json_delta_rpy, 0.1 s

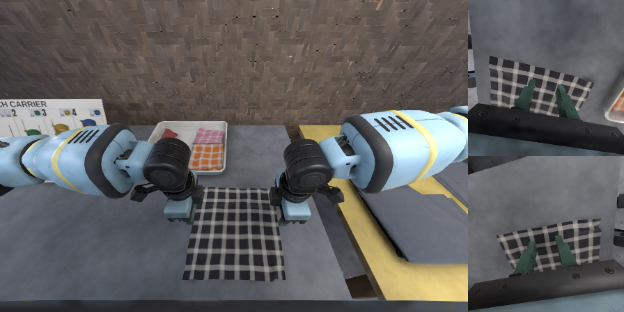R 384 -130 883, 0 0 -100, -100 0 0, 36. L 389 119 883, 0 0 -100, 100 1 0, 38. Base. Head 0 46. Camera 198 0 1305, 70 0 -72, 0 -100 0

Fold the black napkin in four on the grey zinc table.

{"right": {"position": {"x": 0.6, "y": 0.3, "z": -12.3}}, "left": {"position": {"x": 0.8, "y": 1.3, "z": -12.6}}}
